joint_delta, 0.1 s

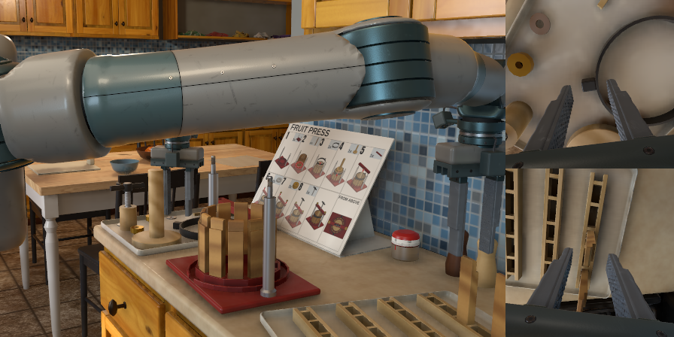R joints 101 37 -106 64 -78 85 -50, 751 -356 153, 0 0 -100, 97 -25 0, 46. L joints 89 62 -98 97 88 -81 -99, 597 433 54, 0 0 -100, 70 -71 0, 46. Torso joints 773. Base. Camera -26 -955 443, 51 84 -18, 85 -52 1

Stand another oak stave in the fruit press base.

R489502498503496488502500 B500500500
